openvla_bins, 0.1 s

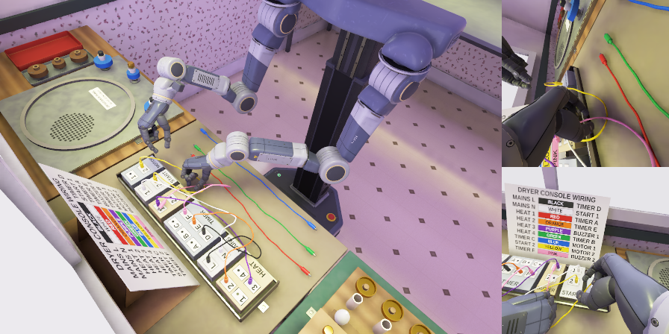R -277 -63 1012, 22 88 43, -83 40 -39, 10, tips 15 29 124, 15 66 126, 6 43 74, -10 40 66, -22 39 60. L -191 59 1083, -32 84 43, 83 47 -31, 6, tips 15 -32 124, 16 -62 125, 6 -43 74, -10 -40 66, -21 -39 59. Base. Camera 920, 7 -62 -78

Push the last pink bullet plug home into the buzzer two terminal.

128 128 128 128 128 128 28 128 128 128 128 128 128 128 128 128 128 128 128 128 128 128 127 130 129 128 128 128 14 128 128 128 128 129 128 128 128 128 128 128 128 128 128 128 128 128 128
